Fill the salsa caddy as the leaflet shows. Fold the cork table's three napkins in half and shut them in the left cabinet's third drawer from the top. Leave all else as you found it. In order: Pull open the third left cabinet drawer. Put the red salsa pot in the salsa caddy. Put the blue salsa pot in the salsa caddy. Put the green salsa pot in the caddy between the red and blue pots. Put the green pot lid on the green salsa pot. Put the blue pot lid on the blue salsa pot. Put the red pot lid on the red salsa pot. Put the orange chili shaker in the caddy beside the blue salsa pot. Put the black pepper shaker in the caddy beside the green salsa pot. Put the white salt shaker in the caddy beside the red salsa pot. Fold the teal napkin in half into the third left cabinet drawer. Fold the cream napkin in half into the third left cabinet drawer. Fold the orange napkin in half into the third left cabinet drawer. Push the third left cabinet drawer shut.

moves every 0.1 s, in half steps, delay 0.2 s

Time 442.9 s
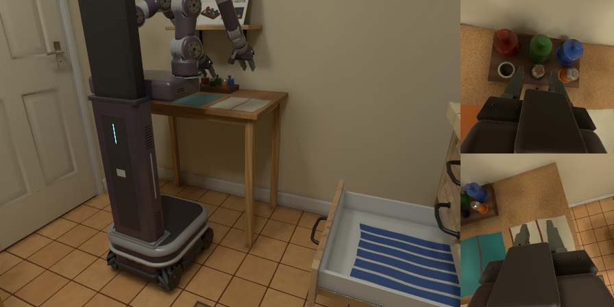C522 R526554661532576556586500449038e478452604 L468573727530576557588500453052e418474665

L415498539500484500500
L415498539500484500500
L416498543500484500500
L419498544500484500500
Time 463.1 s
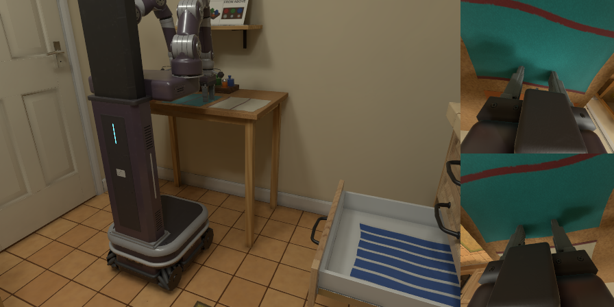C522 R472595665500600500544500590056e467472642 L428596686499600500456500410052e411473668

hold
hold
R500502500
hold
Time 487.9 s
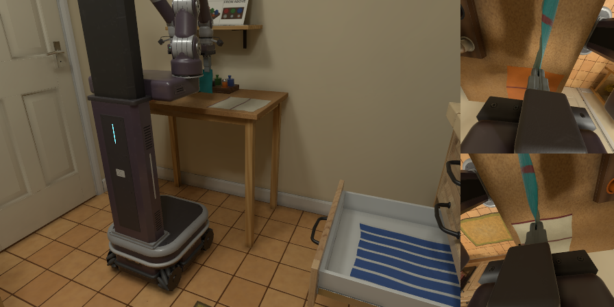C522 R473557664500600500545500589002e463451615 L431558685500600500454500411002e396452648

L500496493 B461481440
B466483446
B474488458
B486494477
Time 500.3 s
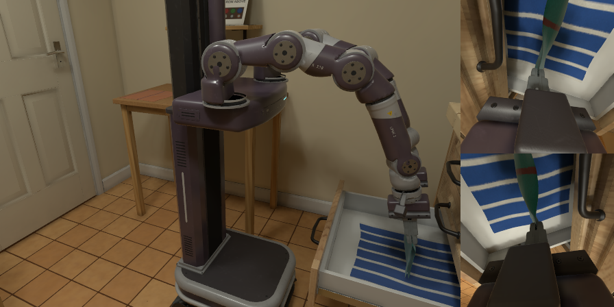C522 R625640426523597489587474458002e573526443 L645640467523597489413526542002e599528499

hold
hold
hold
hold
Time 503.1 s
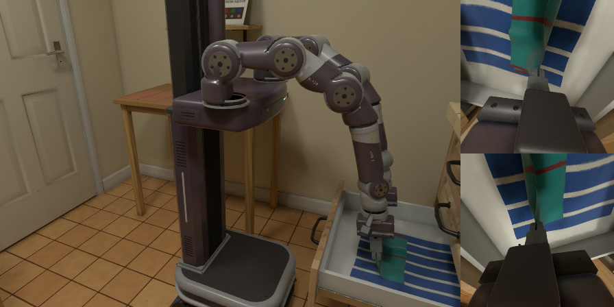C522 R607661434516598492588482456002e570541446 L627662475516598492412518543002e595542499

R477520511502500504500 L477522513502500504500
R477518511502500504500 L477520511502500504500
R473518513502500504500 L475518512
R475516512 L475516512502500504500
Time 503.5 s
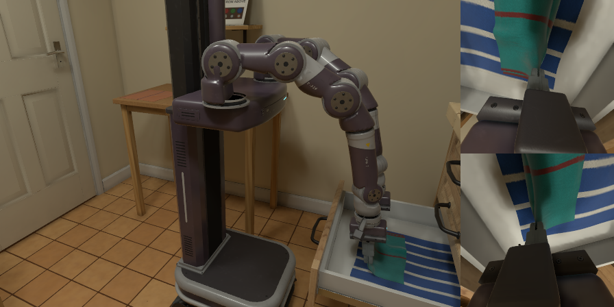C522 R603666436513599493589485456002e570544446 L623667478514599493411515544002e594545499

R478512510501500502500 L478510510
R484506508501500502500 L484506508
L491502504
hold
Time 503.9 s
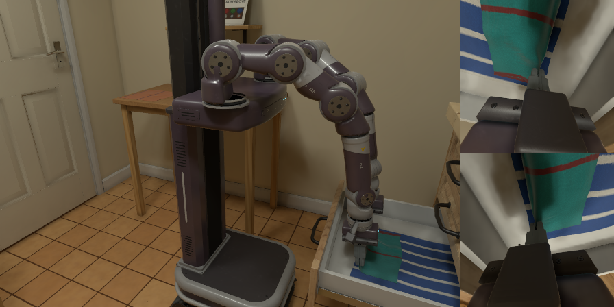C522 R598670438512599494589487456002e569547447 L618671480511599494411512544002e593548499

hold
hold
R493500503501500502500 L493500503501500502500
R486502507502500504500 L487502506502500504500
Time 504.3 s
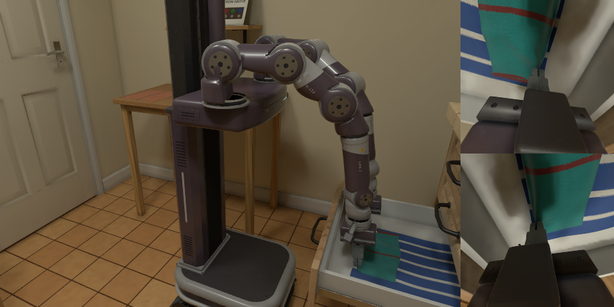C522 R597670439511599494589488456002e569547447 L617671480511599494411512544002e593548499

R482504509503500505500 L484504508503500505500
R486504507502500504520 L486502507503500505520
R487502506502500504500 L489500505
R493500503 L493500503501500502500
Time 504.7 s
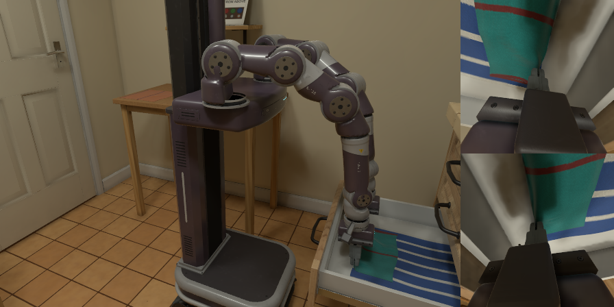C522 R595671440508600496589491456002e570547447 L615672481508600496411509544007e593548499

R495498503501500502500 L495498503501500502500
R493498503501500502500 L493498503502500504500
R491494504502500504500 L491494504502500504500
R486490507 L487490506502500504500
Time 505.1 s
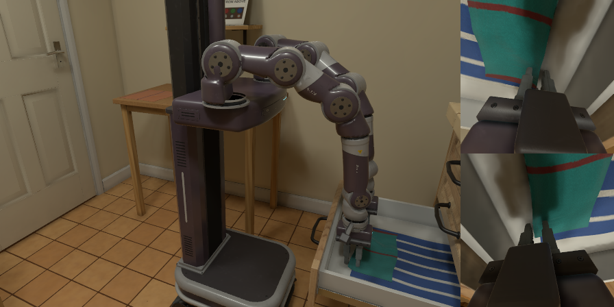C522 R593671441507600497590493456022e570547447 L614672482506600497410507544022e593548499

R486486507502500504500 L486486507502500504500
R486484507503500505500 L486484507502500504500
R491470504503500507500 L489470505503500505500
R495452503503500507500 L495452503503500507500
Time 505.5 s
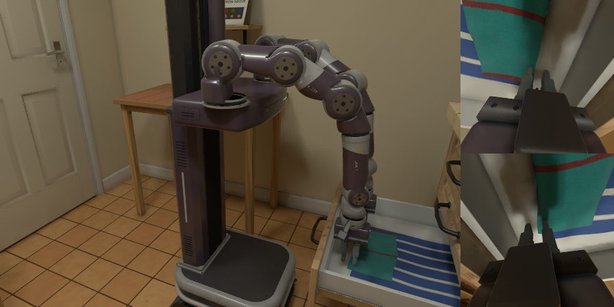C522 R591669442503600498590496456022e571544447 L611670483503600498410504544022e594545498

R500436500 L503436501503500505500
R504428498 L504428500
R507422497 L505422497
R507426497 L505426497
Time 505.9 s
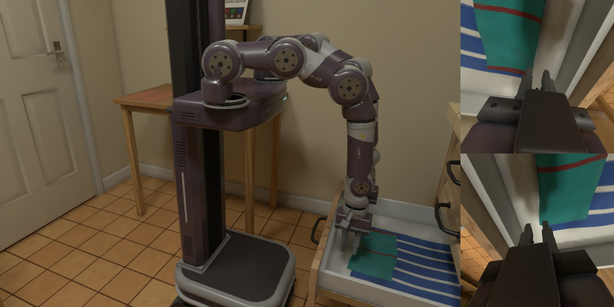C522 R590659442500600500590500456022e573536446 L611660484500600499410500544022e596537497

R504454498 L504454498
R500484500 L500484500
hold
R500498500
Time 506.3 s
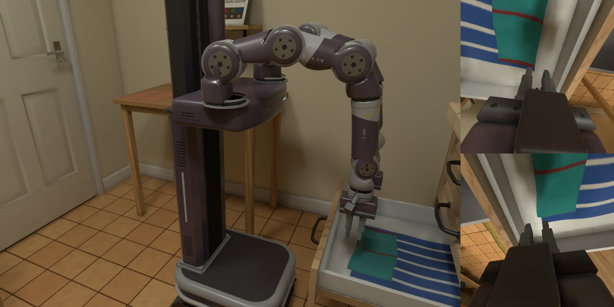C522 R591647442500600500590500456022e574522446 L612648483500600500410500544022e597523497

R500494500500500500503 L498494501500500500503
R500476500 L499476503
R498452501500500500505 L499452503500500500505
R499426503 L499426503
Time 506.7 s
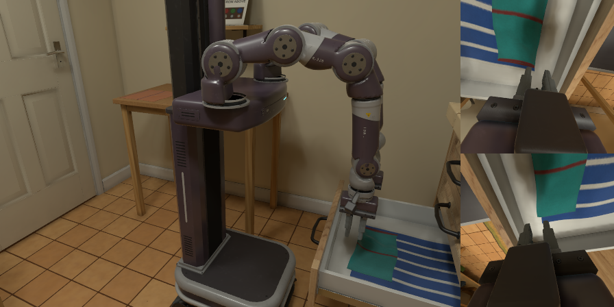C522 R592646442500600500590500456025e574522446 L612647483500600500410500544025e597523497

R499408503500500500506 L500408504502500499506
R499402503 L499400507
R499400503501500502505 L499400507501500502505
R500398504 L498400505
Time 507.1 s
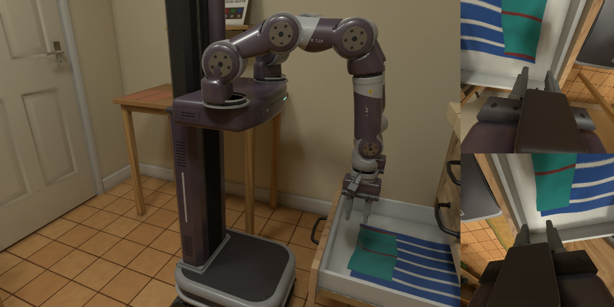C522 R592630442501600500590499456036e572508446 L612631484500600500410500544036e596509498

R500398504501500502506 L500400504501500502506
R500400504 L499398507
R499400503500500500505 L499398507502500499505
R499400503 L498398505
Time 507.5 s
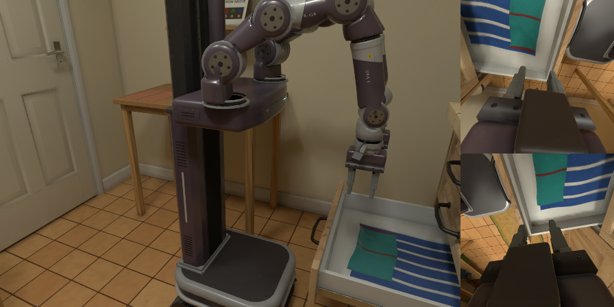C522 R592609443500600500590500456047e567489448 L612610485500600500410500544047e592490502

R499398503499498503505 L500398504501500502506
R500398504 L501400506
R502402504501500502503 L501402506
R499422503 L498422505
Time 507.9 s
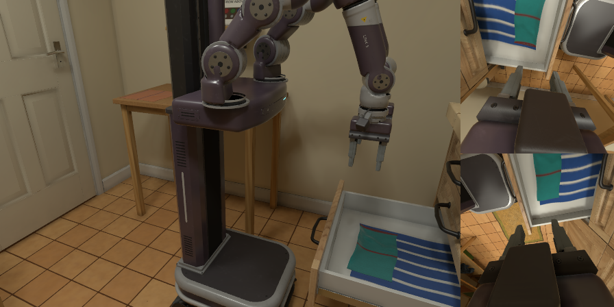C522 R592588443500600500590500457057e557473450 L612589486500600500410500544058e585474509

R501446502 L499444503502498499500
R501472502 L498472501
L498490501500500500503
hold
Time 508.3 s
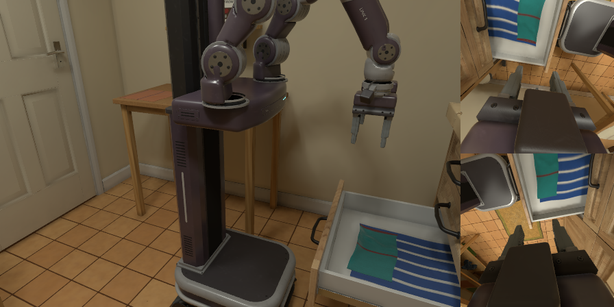C522 R592574444500600500590500456060e549463452 L612575486500600500410500543058e578464515

hold
hold
hold
B497498502
L500498500 B487493508
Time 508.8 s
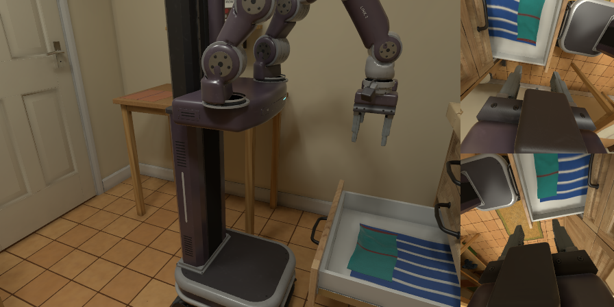C522 R592573444499600501590501456060e548463452 L612574486500600500410500543061e577463515

B473485516
B461478524
B453474528
B450472530
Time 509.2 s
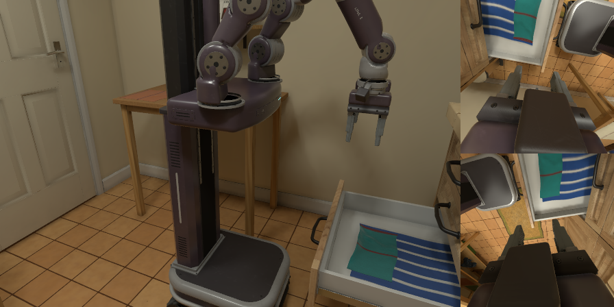C522 R587574446499600500591501459060e543463453 L606575489499600500409500541061e571463516

B452473529
B460477525
B471484518
B484491510
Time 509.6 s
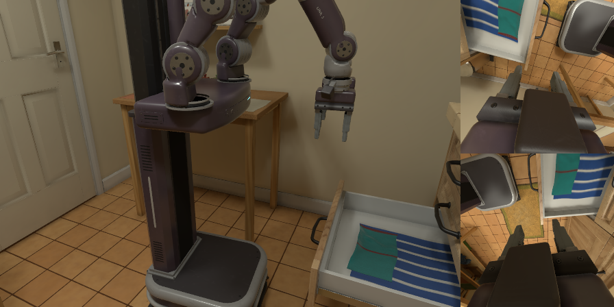C522 R567573451500600500594500467060e525463455 L582574496500600500405500533061e548463520

B495498505
L505502503501500502500 B500501507
R503500501 B501502514
B500502523
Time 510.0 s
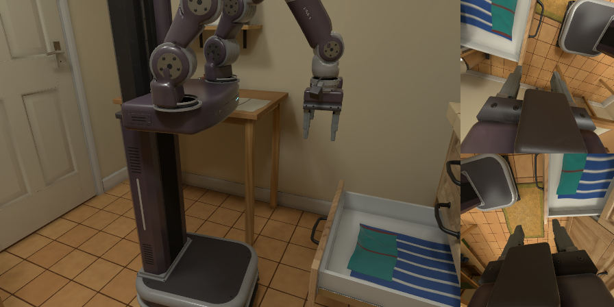C522 R562573453500600501595501470060e518463455 L576574498500600500405500530061e538463521

B499503530
B498504537
B498504544
B498505551
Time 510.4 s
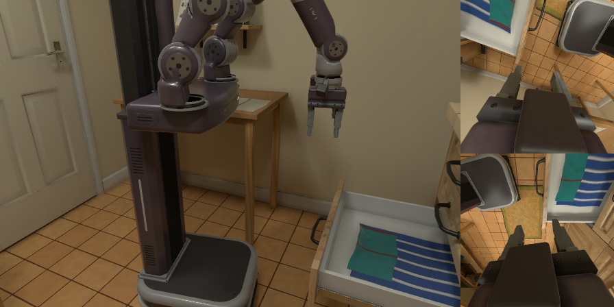C522 R566573461499600501597501477060e521463459 L577574507500600501403500523061e537463526

B498505557
B498506563
B498506568
B498507573
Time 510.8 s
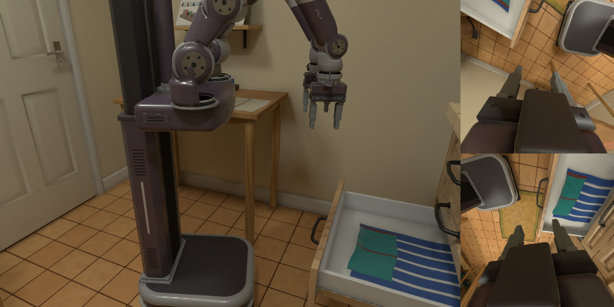C522 R572573479499600500600501492060e527463470 L576574526500600500400500508061e533463538

B497508576
B497508579
B497508582
B497508585
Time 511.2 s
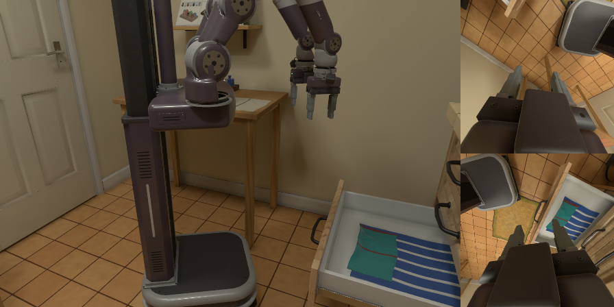C522 R575573506499600500599501514060e534463486 L568574553499600500401500486061e525463555

B496508585
B496508586
B497508586
B497508585
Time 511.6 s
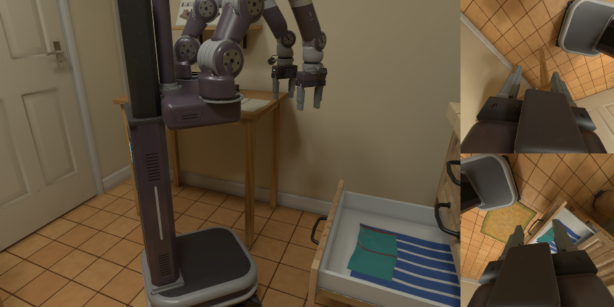C522 R572573536499600500592501538060e536463507 L553574580499600500408499462061e511463571

B497508584
B497508583
B497508579
B497507575
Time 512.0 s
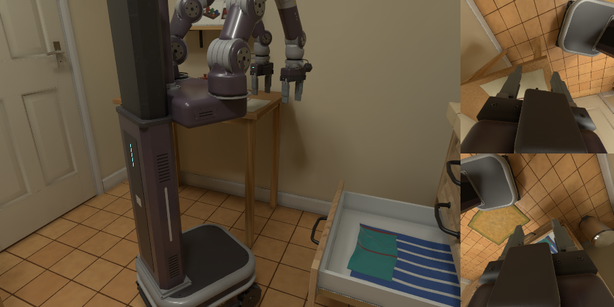C522 R561573565499600500580501560060e533463528 L532574603499600500420500440061e493463584

B497507572
B498506567
B498506562
B498505556
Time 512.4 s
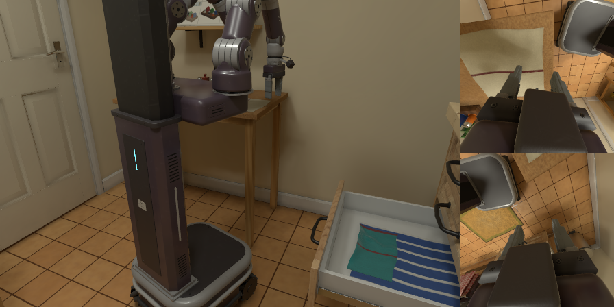C522 R545573588499600499565501576060e526463546 L509574618500600500435500424061e474463591

B498505550
B499504543
B499504536
B499503530
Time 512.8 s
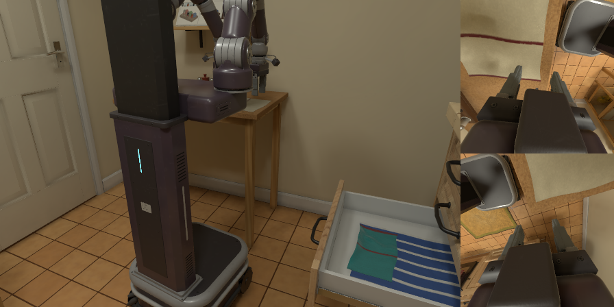C522 R531573602499600499552501585060e519463558 L490574626500600500448500415061e460463594

B499502522
B499501514
B500501507
B507500502
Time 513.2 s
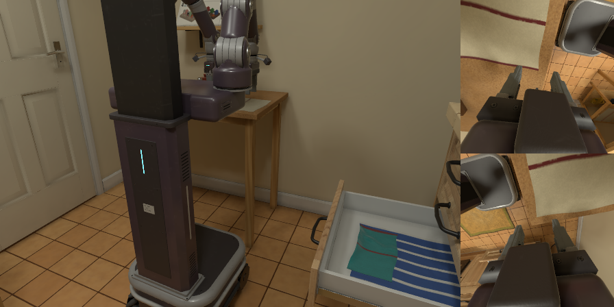C522 R523573608500600499545501589060e514463564 L480574629500600500455500411061e452463595

B520500499
B535500499
B546500500
B551500500
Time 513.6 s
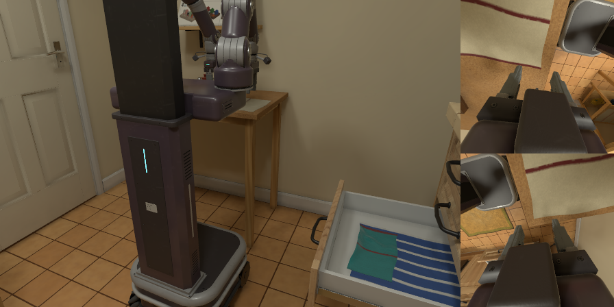C522 R524573612500600500545500590060e515463568 L482574633500600500456500410061e452463598

B549500499
B540500499
B526500500
hold
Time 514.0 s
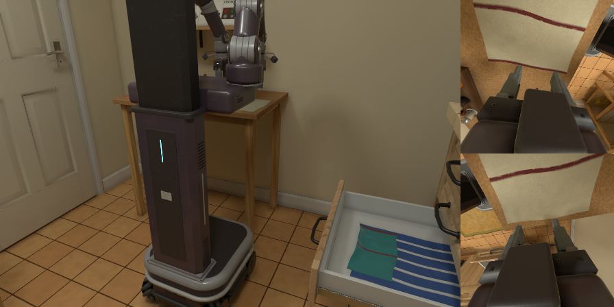C522 R534574632499600499545501589060e524463586 L492575653499600499455499410061e461463616

hold
hold
hold
hold
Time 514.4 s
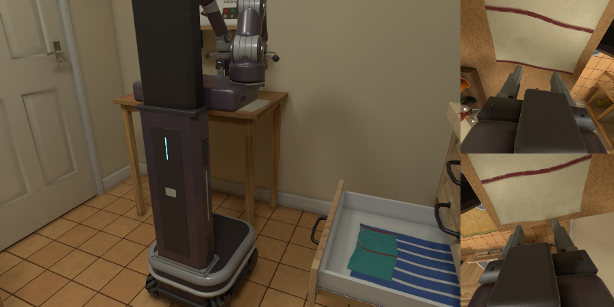C522 R535573634500600500545501590060e526462591 L493574655500600500455500410061e464463621

hold
hold
hold
R499508498 L499508498
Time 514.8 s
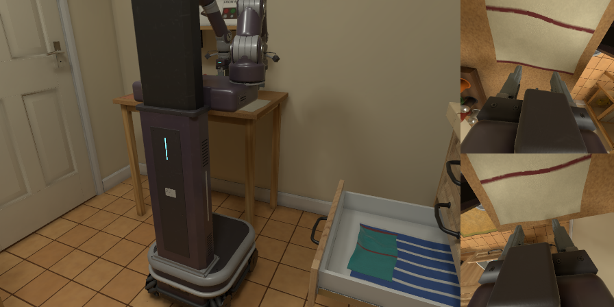C522 R536573635499600499545501589060e527463591 L493574656499600500456499410061e464463622

R498522501 L500522500
R499536503 L500536500
R498542501 L500542500
R497544499 L499544498
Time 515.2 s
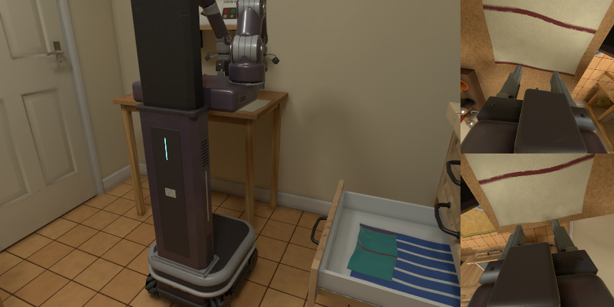C522 R536576635499600499545501590060e527464593 L493578656499600500456499410061e465465623

R497546499 L498546496
R498546501502498499500 L499546498
R498544501 L500544500
R498534501 L499536498
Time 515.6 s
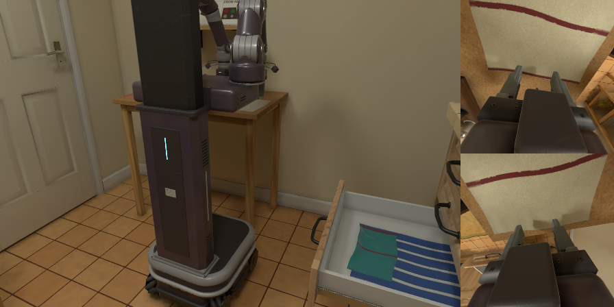C522 R535587636499600499545501590060e528470598 L493588656499600500456499410061e468470627

R498524501 L499524498
L499510498
R499502498
hold
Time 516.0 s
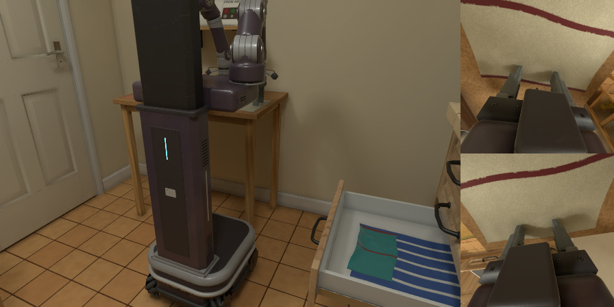C522 R535594636500600500544501590060e528475602 L493595656499600500456499410061e471476630

hold
hold
R499500498 L499502498
R499502498 L499504498
R499504498 L501504497
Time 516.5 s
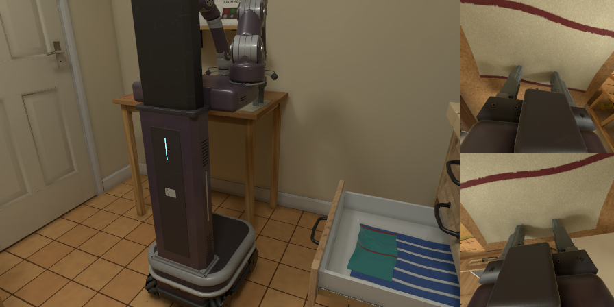C522 R535594636500600500544500590060e528476602 L493595656499600500456500410061e471476630

R499504498 L501502497
R499504498 L499504498
R499504498 L500504500
R499504498 L500504500499498498497
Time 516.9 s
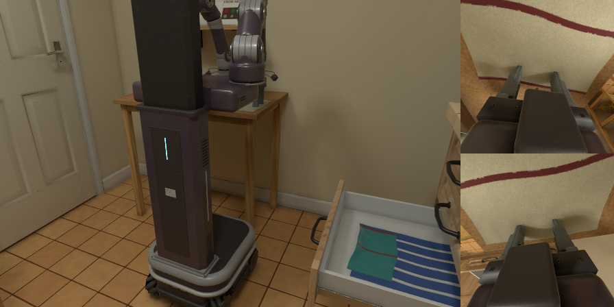C522 R535595636500600500544500590060e528476603 L493596656499600500456500410061e472477630

L500504500499498498496
L500504500500500500500
hold
hold
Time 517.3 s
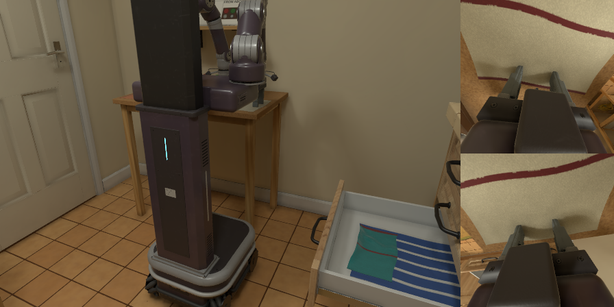C522 R535595636500600500544500590060e528477603 L493596656500600499456499410057e472477631

hold
hold
R499504498500500500490 L499504498500500500494
R499504498500500500490
hold
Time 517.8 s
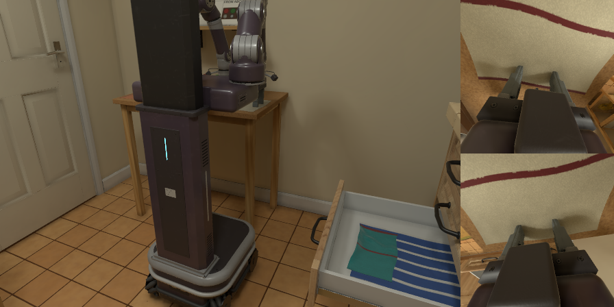C522 R535595636500600500544500590059e528477603 L493596656499600499456499410057e472477631

hold
R499504498500500500494 L499504498500500500491
hold
hold
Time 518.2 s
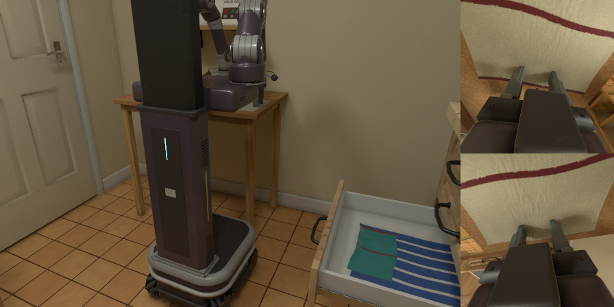C522 R535595636500600500544500590046e528477603 L493596656499600500456499410044e472477630

hold
R499504498500500500492 L499502498500500500494
hold
L499504498
hold
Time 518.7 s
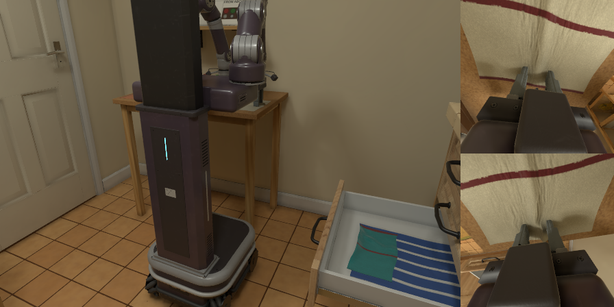C522 R535595636500600500544500590038e528477603 L493596656499600500456499410039e472477630

R499504498500500500493 L497504499500500500492
hold
hold
hold
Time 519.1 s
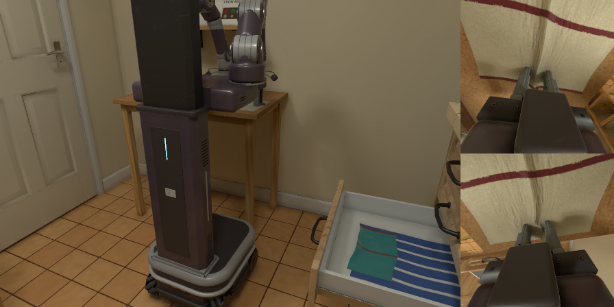C522 R535595636500600500544500590032e528477603 L493596656499600500456499410031e472477630

R499504498500500500492 L500504500500500500493
hold
hold
L499504498
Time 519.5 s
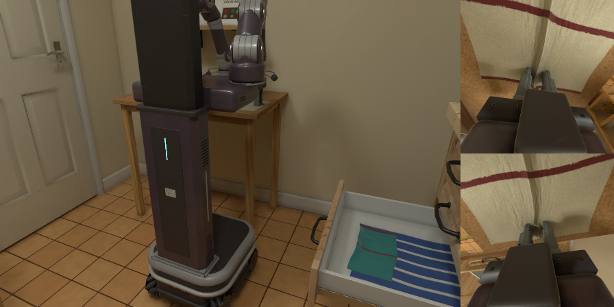C522 R535595636500600500544500590025e528477603 L493596656499600499456499410025e472477630

R501504497500500500493 L499504498500500500492
hold
hold
hold
R498504496500500500493 L497504499500500500493
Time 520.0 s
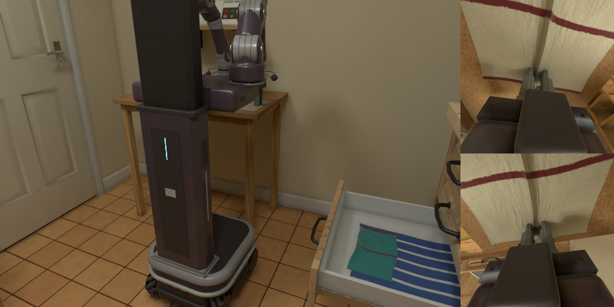C522 R535595636500600500544500590018e528477603 L493596656499600500456499410018e472477630

hold
hold
hold
R501504497500500500495 L499504498500500500496
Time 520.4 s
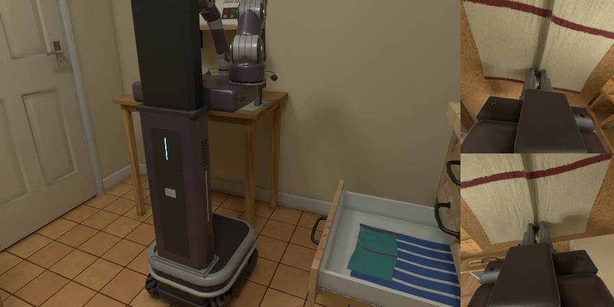C522 R535595636500600500544500590012e528477603 L493596656499600500456499410012e472477630

hold
R500504496498500501503
hold
R498504496500500500495 L499504498500500500495
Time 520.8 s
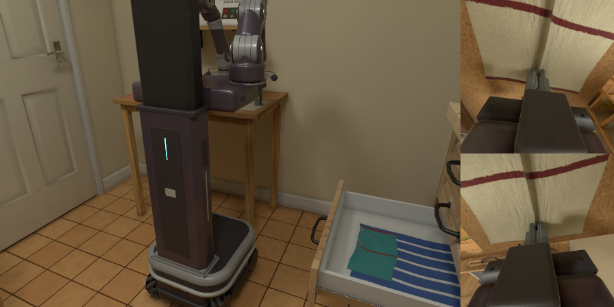C522 R535595636500600500544500590005e528477603 L493596656500600500456499410006e472477630

hold
hold
hold
hold
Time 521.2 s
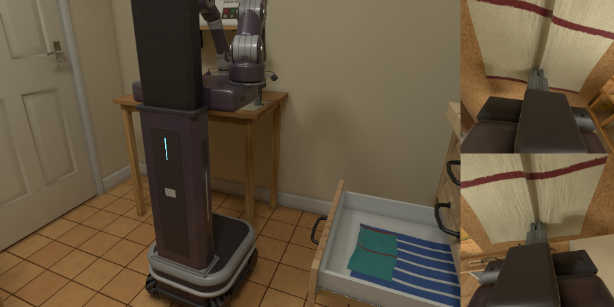C522 R535595636500600500544500590002e528477603 L493596656499600500456499410002e472477630

hold
hold
R500506496
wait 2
R500496496 L499494498
R500488496 L499484498
R499474498 L499472498
R499464498 L496464497
R499460498 L496460497
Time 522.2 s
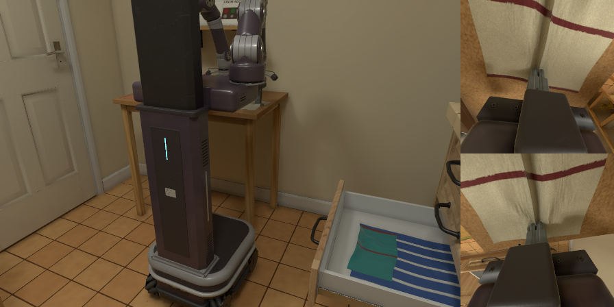C522 R535594636500600500544500590002e528476602 L493595656500600500456499410002e471476630

R499460498 L500460500
R500462500 L500462500
R500462500 L499462498
R499462498 L499462498
